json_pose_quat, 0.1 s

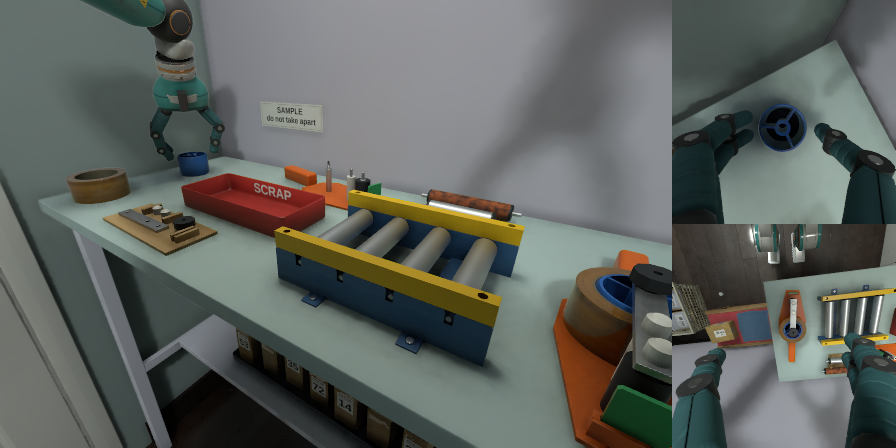R 408 -33 268, 0 0 -100, 0 100 0, 126, tips 0 -75 146, 12 74 147, -12 74 147. L 508 693 53, 17 32 -93, 89 -46 0, 68, tips 0 43 146, 12 -42 147, -12 -42 147. Base. Camera 165 56 190, 72 55 -42, 61 -79 0
{"right": {"position": [0.408, -0.033, 0.268], "rotation": [0.002, 0.000, -1.000, 0.002], "gripper": 0.126, "thumb": [0.000, -0.075, 0.146], "index": [0.012, 0.074, 0.147], "middle": [-0.012, 0.074, 0.147]}, "left": {"position": [0.508, 0.693, 0.053], "rotation": [0.096, -0.841, -0.509, -0.157], "gripper": 0.068, "thumb": [0.000, 0.043, 0.146], "index": [0.012, -0.042, 0.147], "middle": [-0.012, -0.042, 0.147]}, "base": [0.000, 0.000, 0.000]}

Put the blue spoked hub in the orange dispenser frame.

{"left": {"position": [0.508, 0.693, 0.038], "gripper": 0.058, "thumb": [0.000, 0.039, 0.146], "index": [0.012, -0.039, 0.147], "middle": [-0.012, -0.039, 0.147]}}
